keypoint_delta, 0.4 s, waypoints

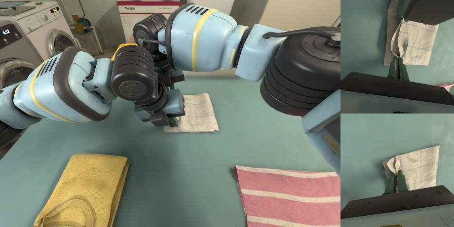R 7 322 362, 24 97 -3, 97 -24 1, 7. L 9 322 254, 34 92 22, 94 -33 -8, 3. Base. Head 0 48. Camera 1149, 0 74 67, 100 0 0

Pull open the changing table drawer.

R510497502453504501486507501 L512496499486508502446509502 B500500500
